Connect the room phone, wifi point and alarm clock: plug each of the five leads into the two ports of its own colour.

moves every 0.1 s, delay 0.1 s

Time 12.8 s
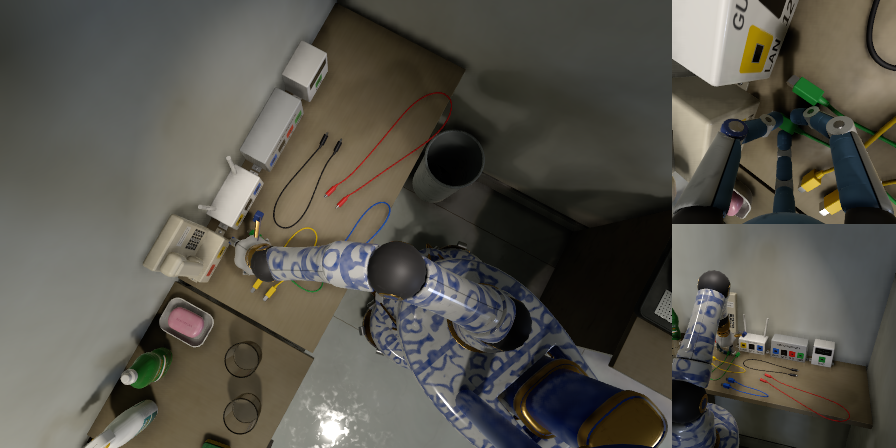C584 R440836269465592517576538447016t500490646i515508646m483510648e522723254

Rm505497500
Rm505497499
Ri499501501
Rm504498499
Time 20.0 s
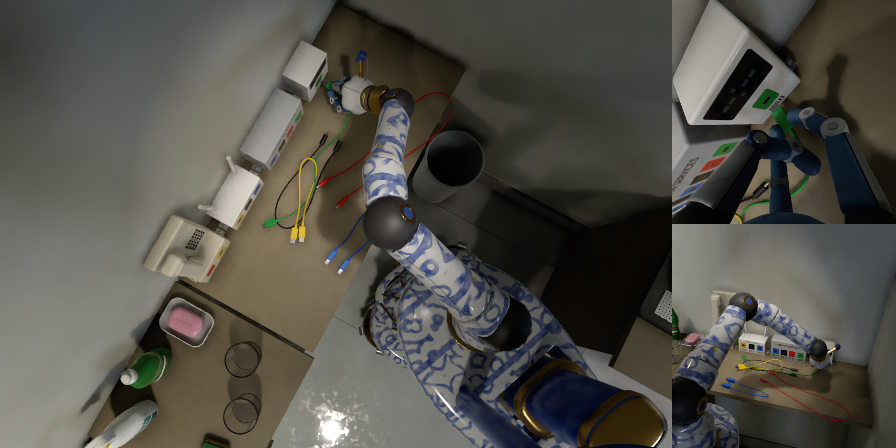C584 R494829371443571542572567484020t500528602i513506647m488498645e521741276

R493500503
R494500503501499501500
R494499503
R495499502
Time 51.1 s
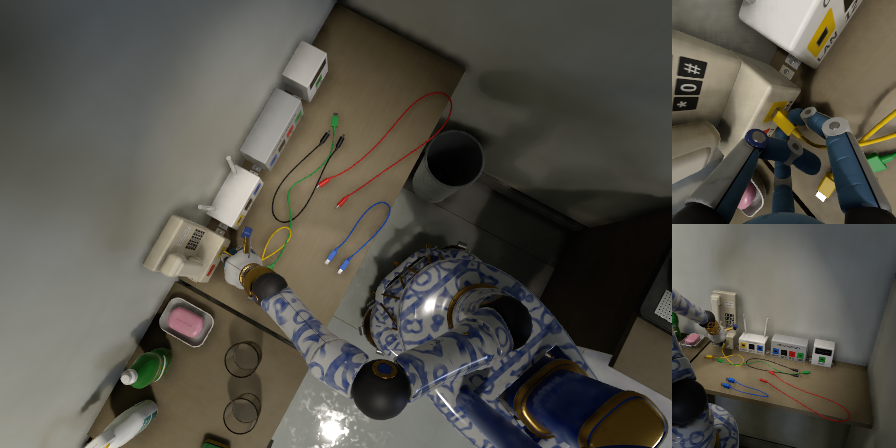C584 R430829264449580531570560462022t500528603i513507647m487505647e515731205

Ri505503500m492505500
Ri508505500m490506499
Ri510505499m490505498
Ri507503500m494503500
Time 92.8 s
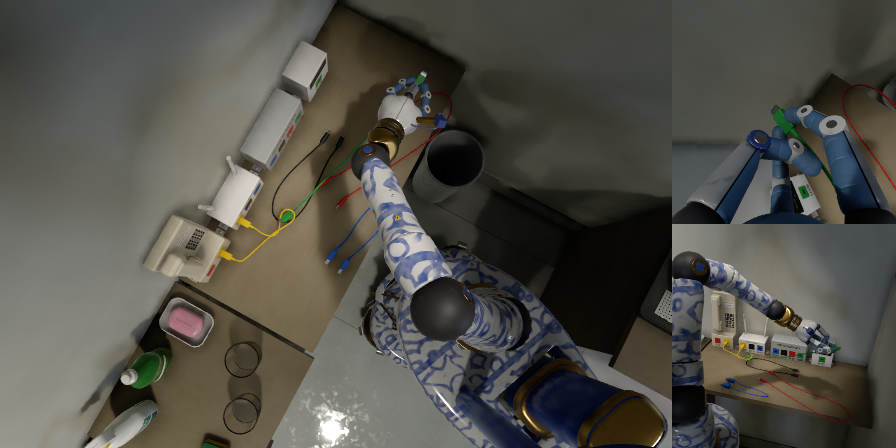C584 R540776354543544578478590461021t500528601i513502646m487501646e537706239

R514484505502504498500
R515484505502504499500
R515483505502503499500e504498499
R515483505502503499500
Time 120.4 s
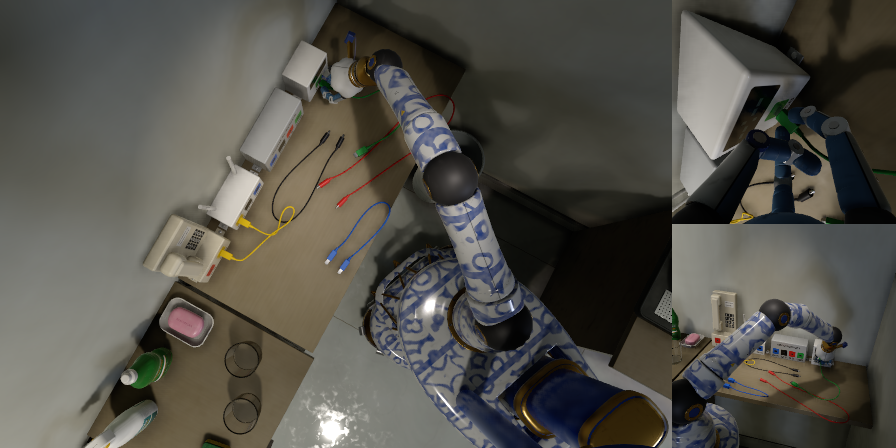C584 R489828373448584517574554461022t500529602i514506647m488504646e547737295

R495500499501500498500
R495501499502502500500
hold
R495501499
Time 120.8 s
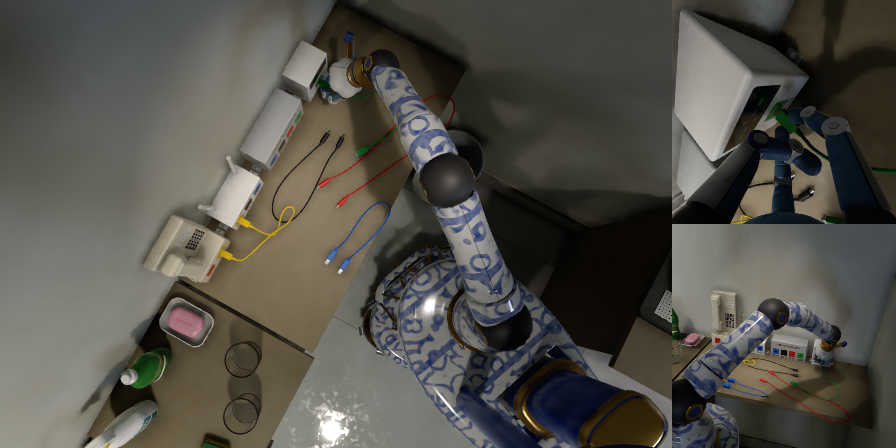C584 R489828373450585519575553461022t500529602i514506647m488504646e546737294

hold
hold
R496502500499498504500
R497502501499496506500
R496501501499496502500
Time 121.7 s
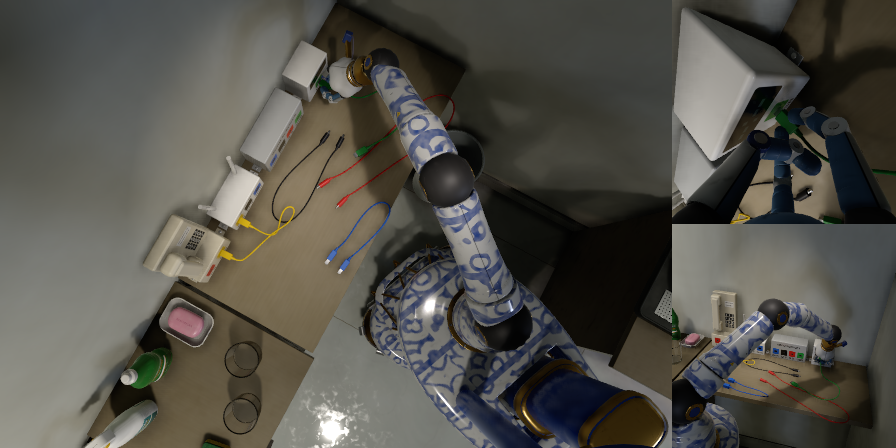C584 R489828373452585519577552462022t500529602i514506647m488504647e546738295

R494501498504504500500
R496502500501502504500
R496502501498499507500
R496502502497495506500
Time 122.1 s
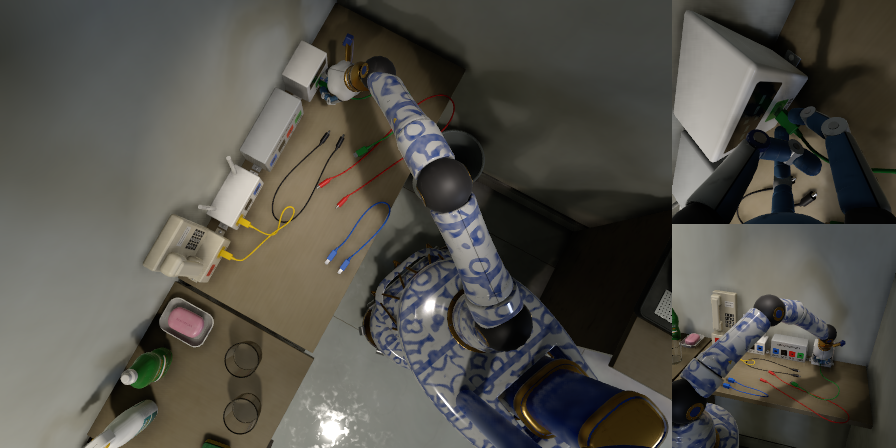C584 R488828373453585524575553460022t500529602i514506647m488504647e544735292

R496501502496493503500
R495501502497496499500
R495501501499499497500
R495500500502501498500
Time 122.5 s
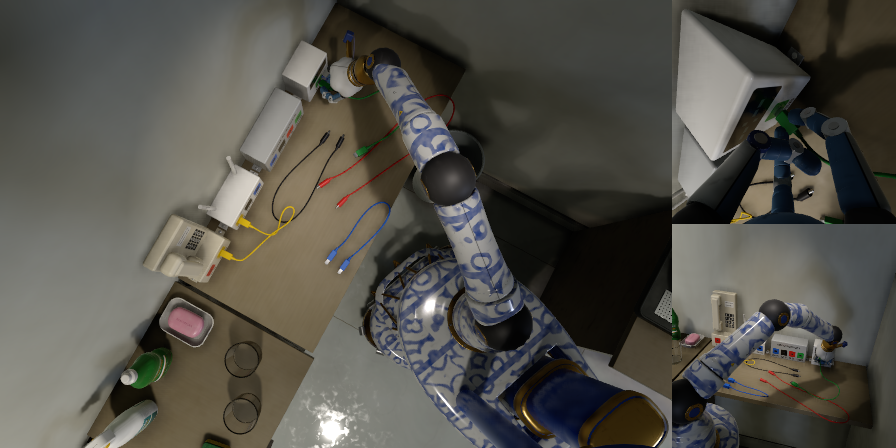C584 R489828373450585517576553462022t500529602i513506647m487504647e546738295

R495501499502502500500
R495501499502501501500
hold
hold
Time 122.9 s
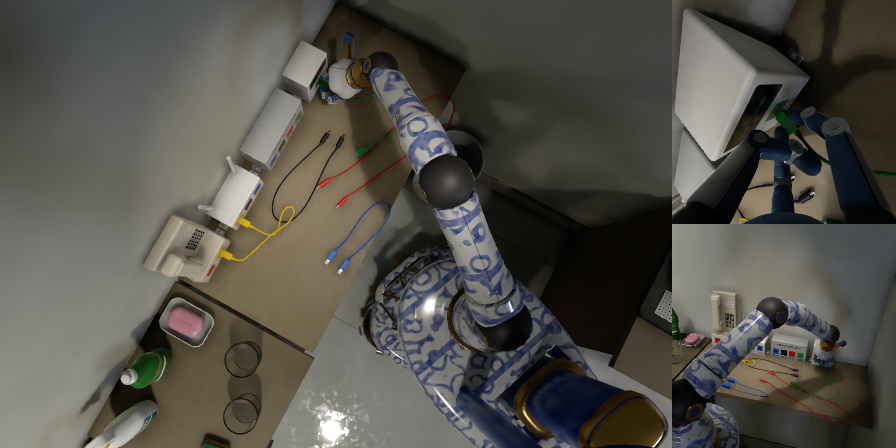C584 R488828373451585520576553462022t500529602i513506647m487504647e545736294

hold
R500501498
R503501497500499501500
R505501499499496503500
R506502501499494505500
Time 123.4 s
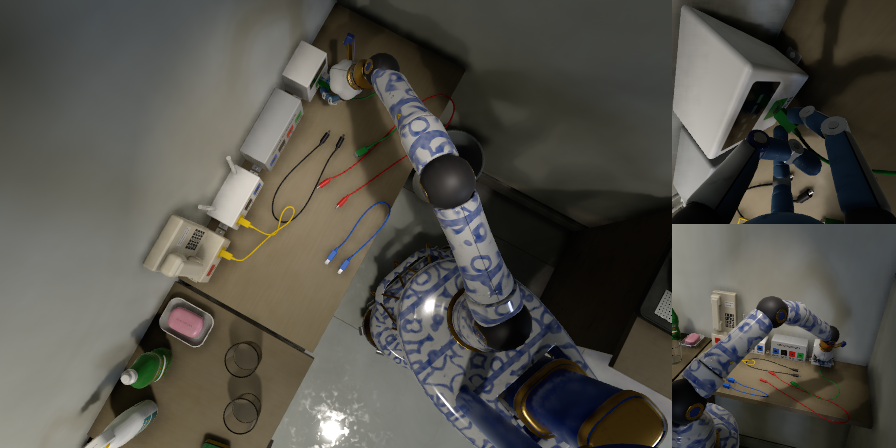C584 R489828373450584520575554462021t500529602i514504647m488502646e546735293

R503501502499495504500
R498500502
R496500502
R495500502
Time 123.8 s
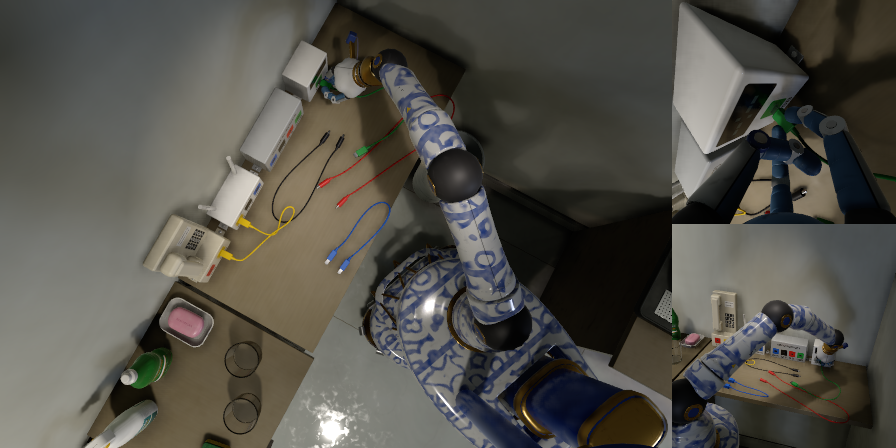C584 R490829373445582516575557466021t500529602i513502647m487500646e549738297

R495500502
hold
hold
R497500502498498503500
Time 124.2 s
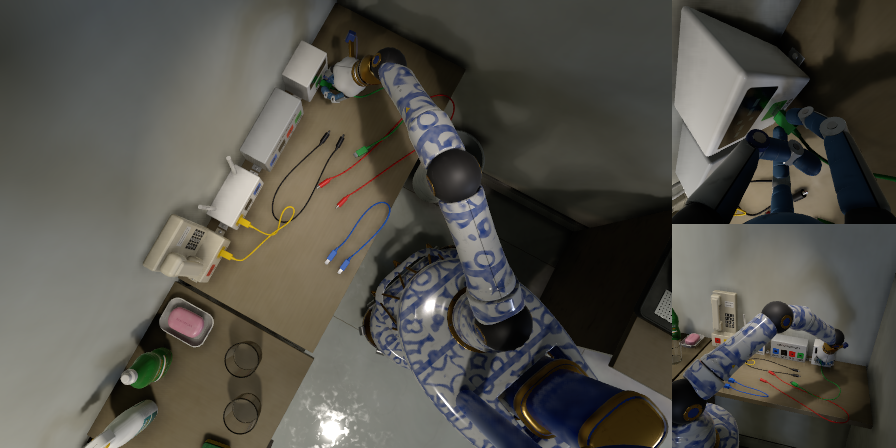C584 R490829374445582516575557466021t500529602i513504647m486502647e549738297

R498501502497496506500
R497501502498497503500
R496500501500499497500
R495499500502501494500
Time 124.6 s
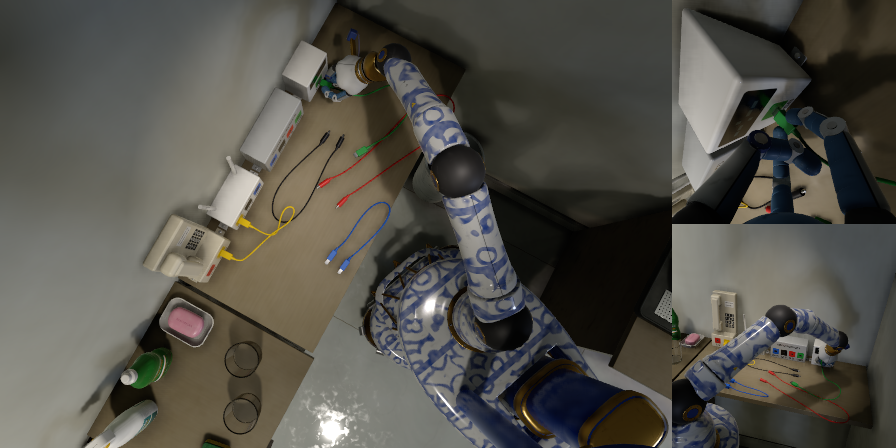C584 R490829374442580512574559467021t500529602i512504647m486503647e551741299

R494499499504504494500
R494499499504505496500
R495500499504505499500
R496502500501503504500
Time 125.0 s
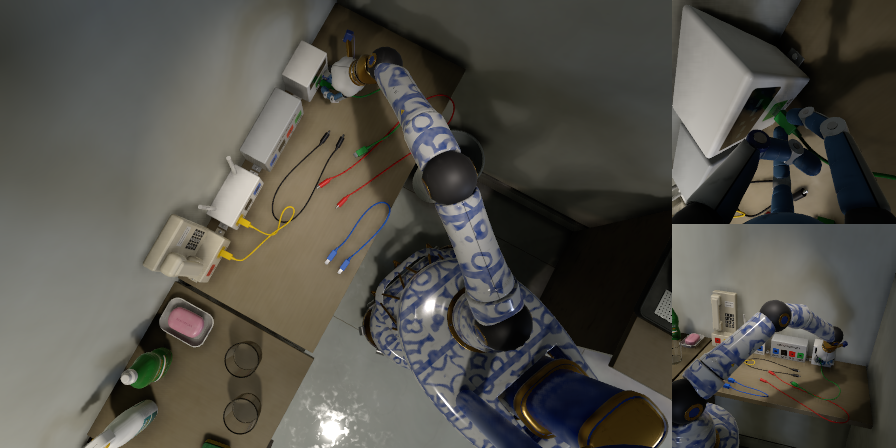C584 R489828374448584516577554466022t500529602i513505647m487503647e547738295

R497503501498499507500
R497502503497495506500
R497501503496494503500
R496500502497496499500
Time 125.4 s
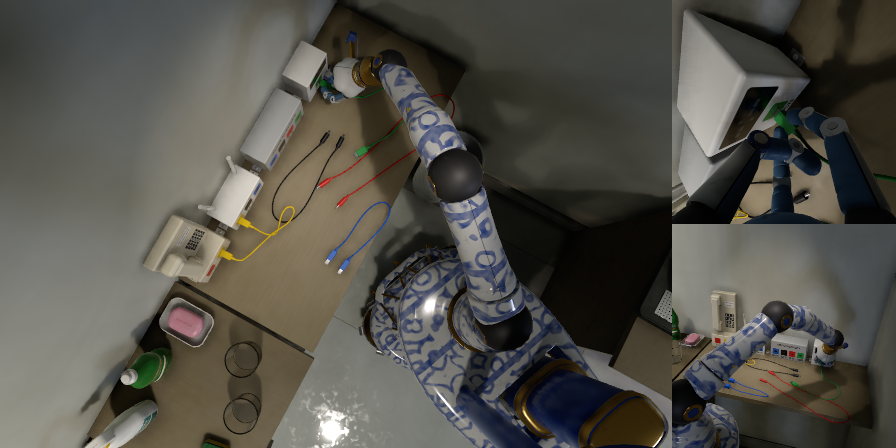C584 R489828374444581517574558465022t500529602i512505647m486503647e550738297

R496500501500499497500
R495500500502502498500
R495500500502503500500
hold
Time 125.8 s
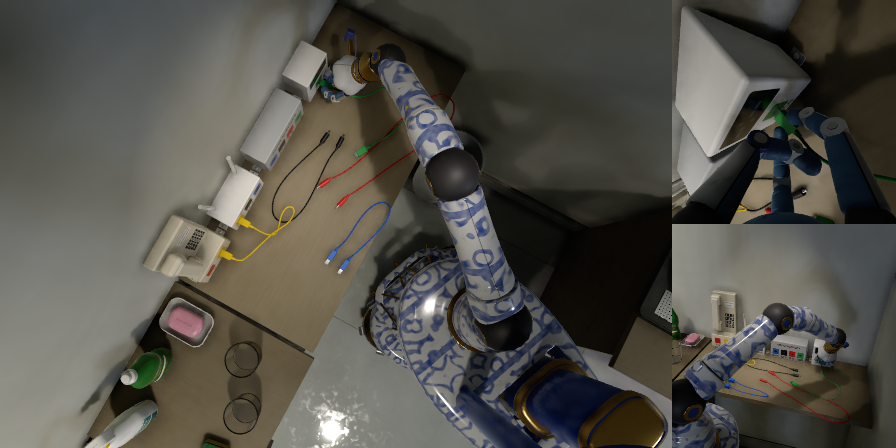C584 R489828374445583514576556466022t500529602i512505647m486503647e549740297

R496501501
hold
hold
R496501501499498503500e508505506
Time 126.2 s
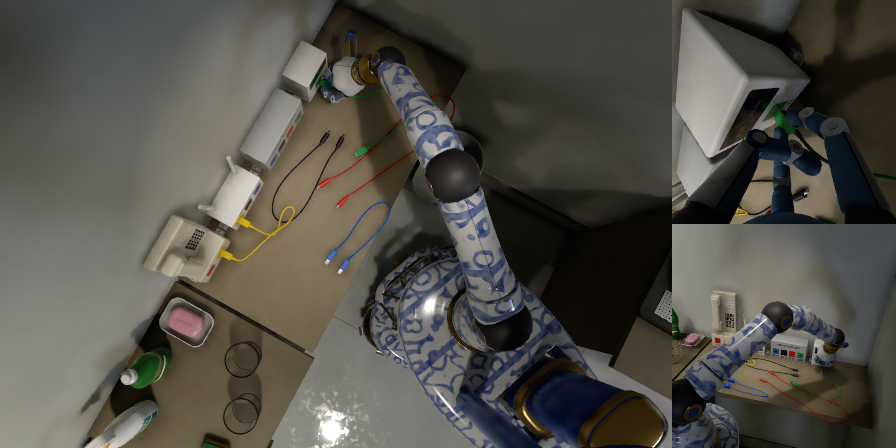C584 R489828374446582515575556466022t500529602i512505647m486504647e549739297

R497501502499496505500
R496500502499497503500
R495499501500498498500
R494499500502501495500
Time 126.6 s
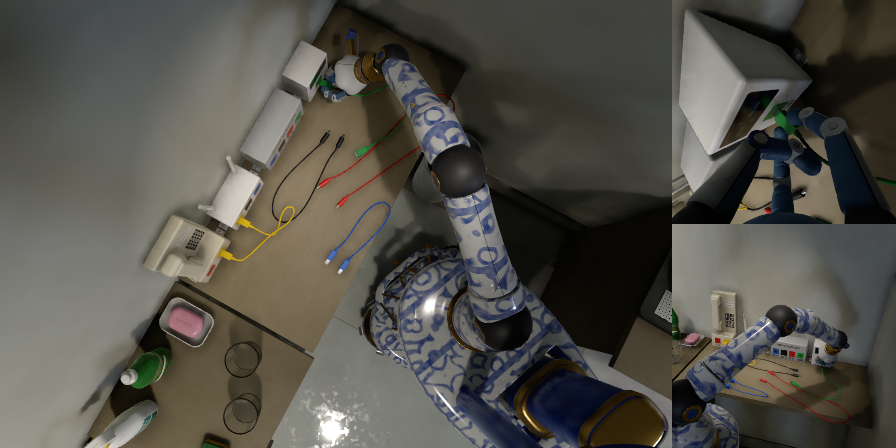C584 R489828374442581512574558467022t500529602i512505647m486504647e552740299

R494499499504504494500
R494500498505506496500
R495501499504505499500
R496502500501502503500
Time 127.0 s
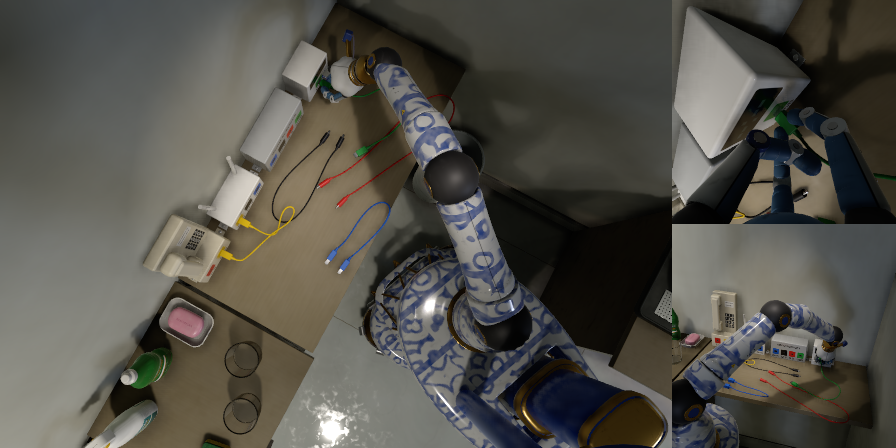C584 R489828374449584519577554466022t500529602i512506647m486504647e548737295

R497502501498499507500
R497501503497496506500
R497501503496494503500
R496501502497496499500
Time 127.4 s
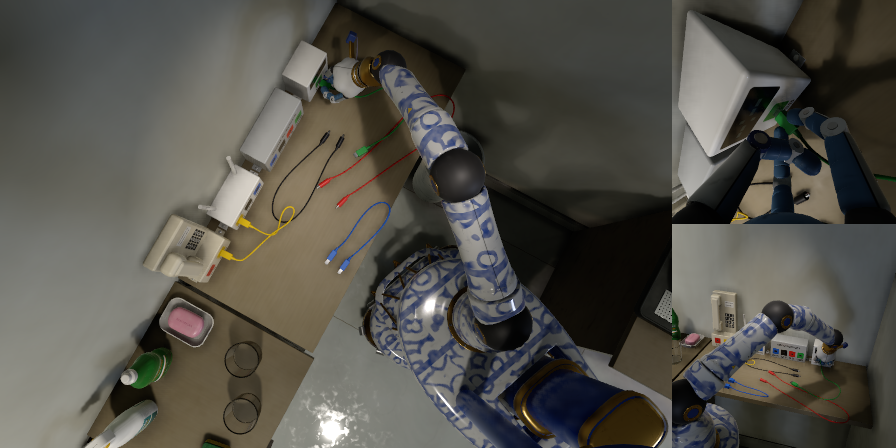C584 R489828374445581518574558465022t500529602i513505647m486504647e551738297

R495500501499499497500
R495500500501501498500
R495501500503502500500
hold
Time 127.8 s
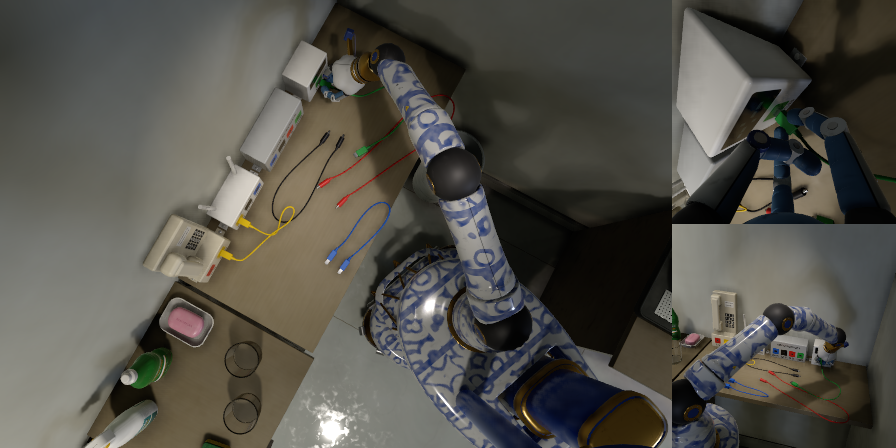C584 R489828374446583514576555467022t500529602i513505647m486504647e549740297

hold
hold
hold
R496501501498498504500
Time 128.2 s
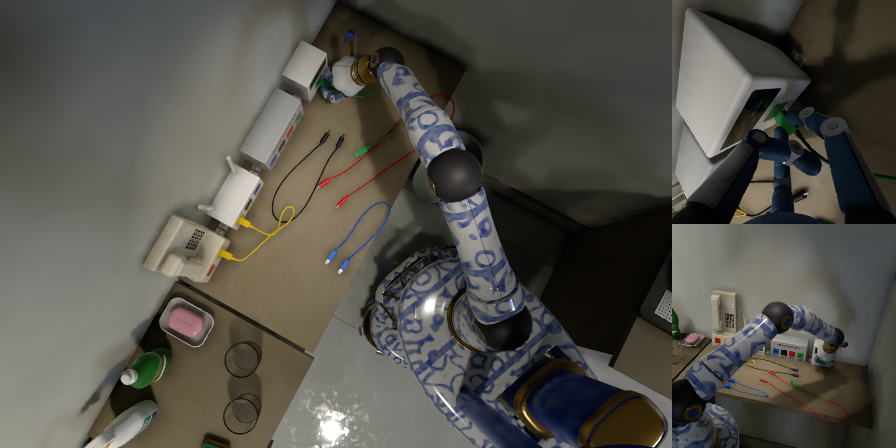C584 R489828374446583516576556467022t500529602i513505647m486504647e549738297

R497501501496497507500
R496500501497497503500
R495500500499498498500
R494500500502501495500
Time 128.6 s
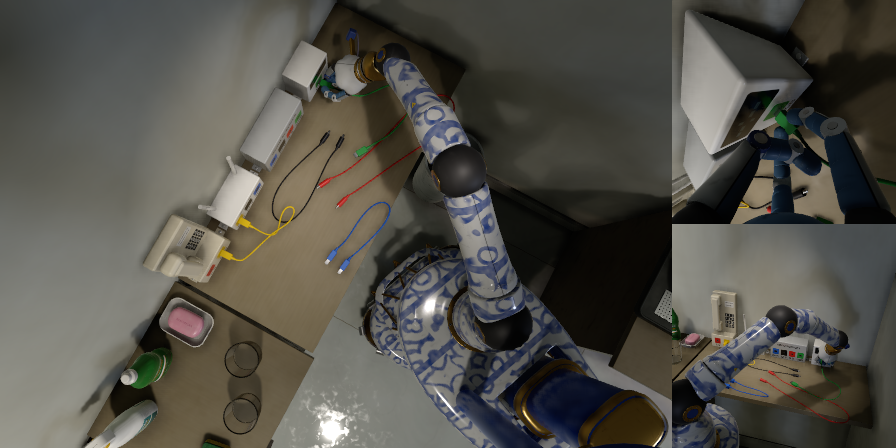C584 R489828374441580512574559467022t500529602i513505647m486504647e551741299

R494499499504504494500
R494500498505506496500
R495501498504505499500
R496501500501502503500
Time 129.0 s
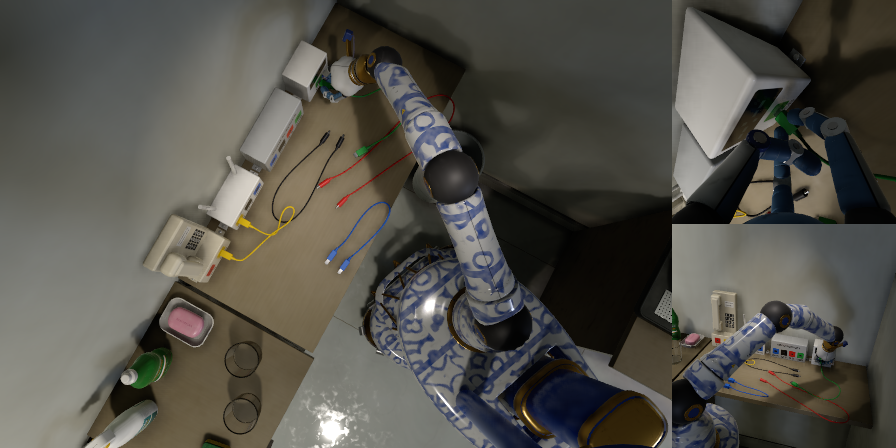C584 R489828374449584518577554466022t500529602i513505647m487504647e548738296

R497502501498499507500
R497502502496496506500
R497501502496494503500
R496500501498496499500
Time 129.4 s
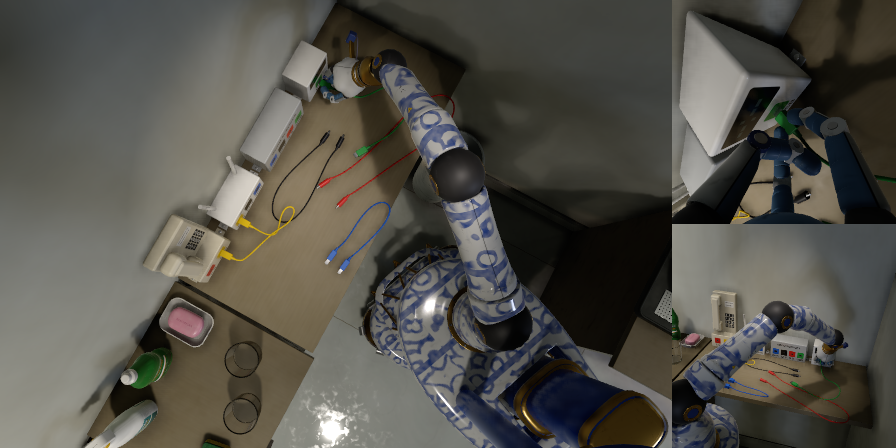C584 R489828374444581516573558465022t500529602i513505647m487504647e550738297

R495500501500499497500
R495500500501501498500
R495501500502502500500
R496501500
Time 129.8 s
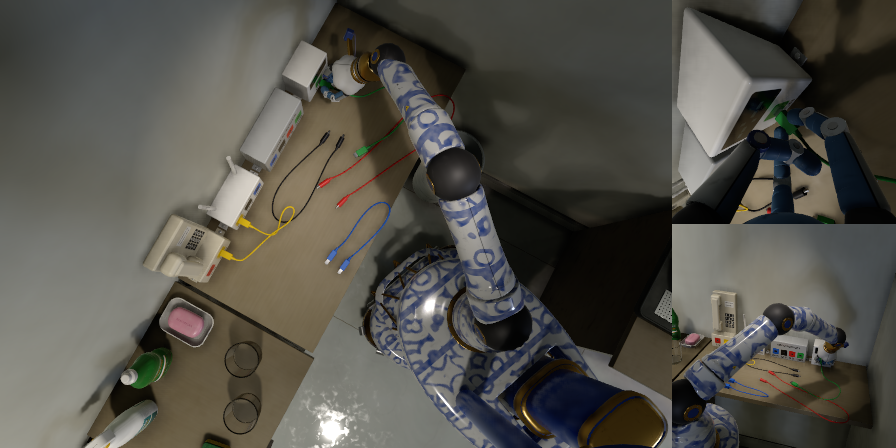C584 R489828374445583513576556466022t500529602i513505647m486504647e549740297

hold
hold
hold
R496501501498498504500
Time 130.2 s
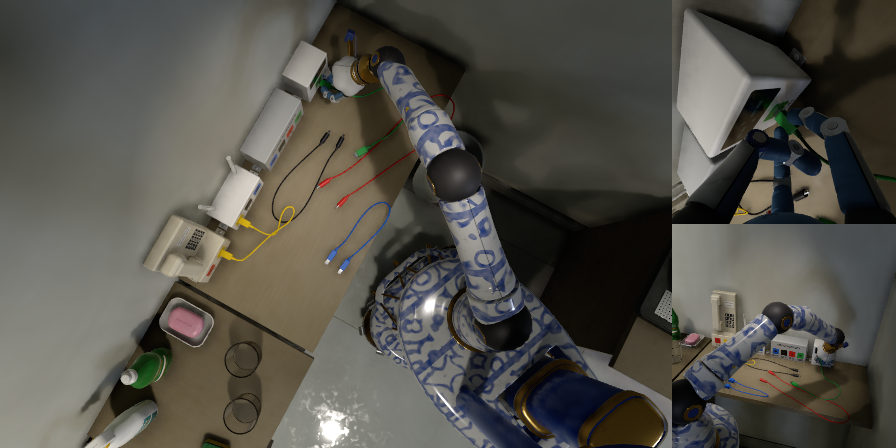C584 R489828374446583515575556466022t500529602i513505647m487504647e549739297

R497501501496496507500
R496501501497497503500
R495500500500498498500
R494499499502501495500
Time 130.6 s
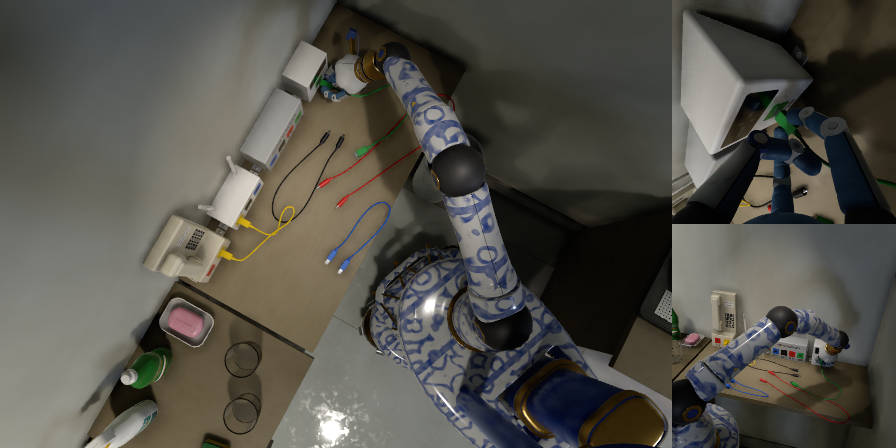C584 R489828374441580510574558466022t500529602i513505647m486504647e551741299

R494499499504504494500
R494500498505505496500
R494501498504505499500
R496501500501502503500
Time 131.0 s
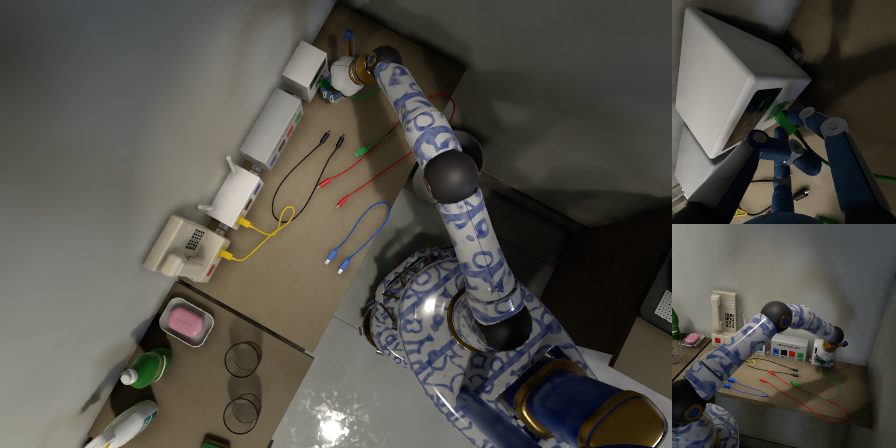C584 R489828374448584517577554465022t500529602i513505647m487504647e548738296

R496502501498499507500
R497502502496496506500
R496501502496494503500
R496500502498496499500
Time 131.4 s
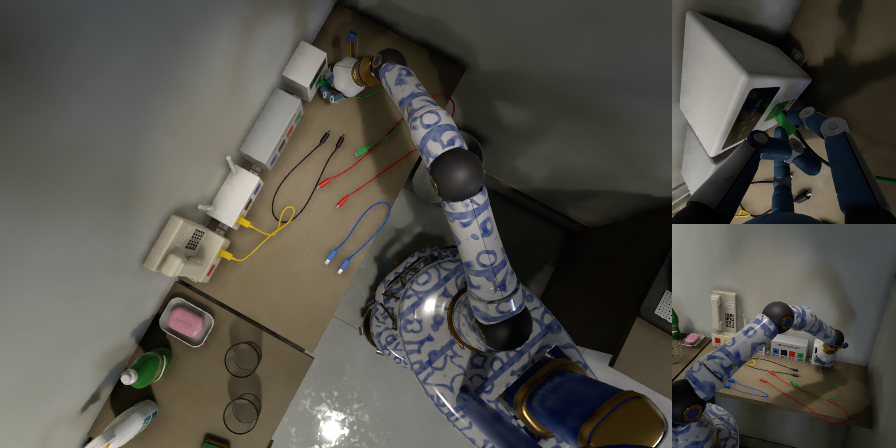C584 R489828374444581517573558464022t500529602i513505647m487504647e550739297

R495500501499499497500
R495500500501501498500
R495501499502502500500
R495501499502502501500
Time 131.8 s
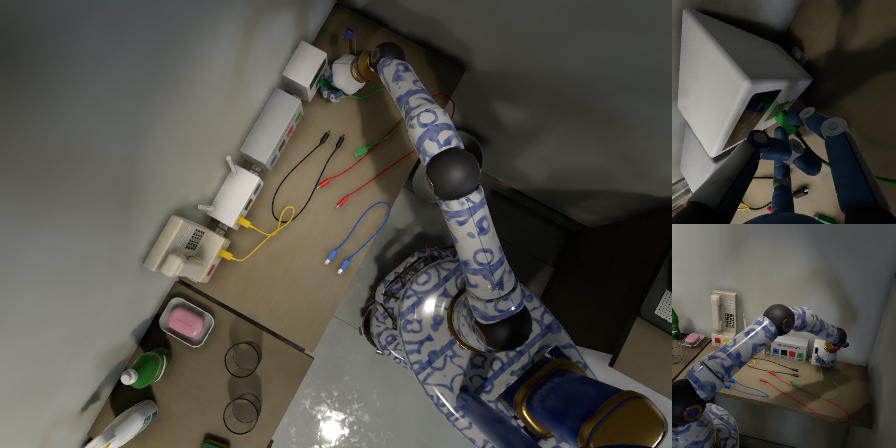C584 R489828374445583512576555466022t500529602i512506647m486504647e549740298

hold
hold
hold
R498500500
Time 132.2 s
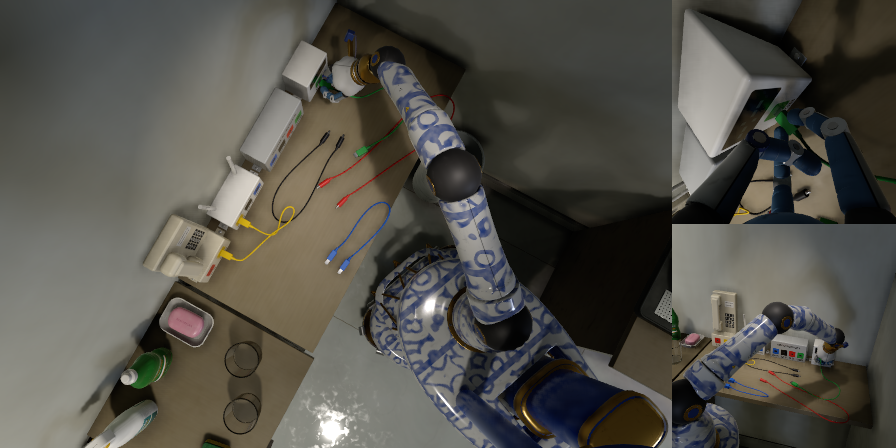C584 R489828374445582515575556465022t500529602i513506647m486504647e549739297

R500500500
hold
hold
Ri499503499m498501500
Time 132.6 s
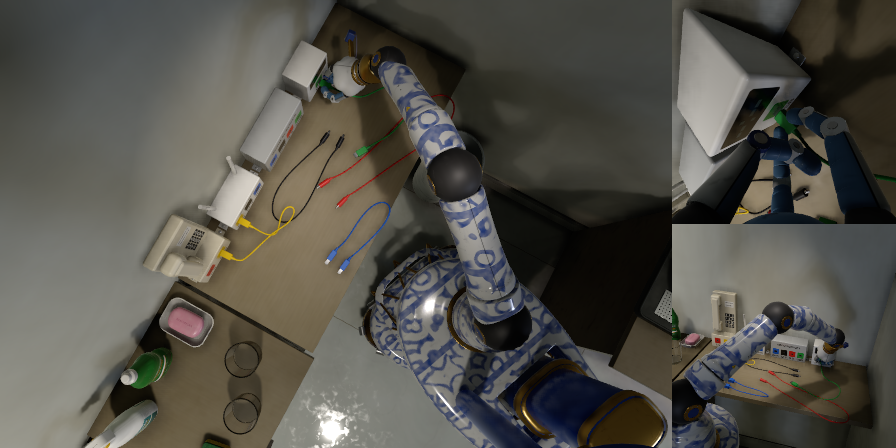C584 R489828374445582515575556465022t500529602i513504647m487503647e550739297

Ri501508499m496502500
Ri501510499m496503500
Ri501510498m498502499
Ri500505499m501500499
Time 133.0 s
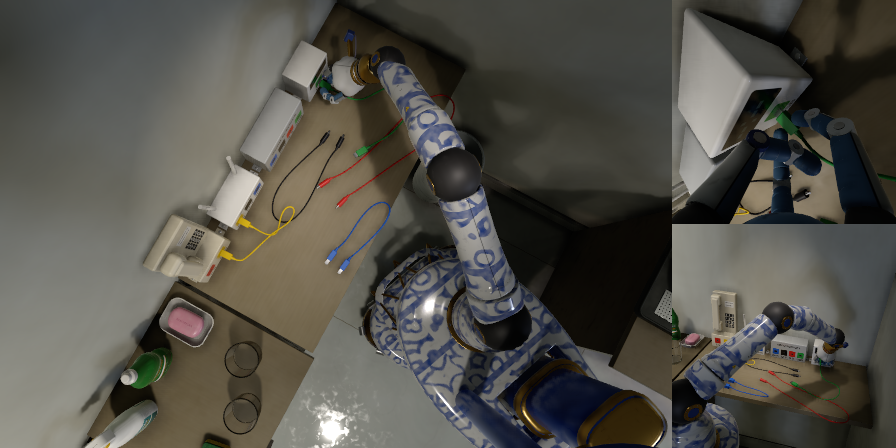C584 R489828374445582515575556465028t500529602i514512646m483505647e549739297

Ri500498500m502499500
Ri499493501
Ri499493501
Rm501499500
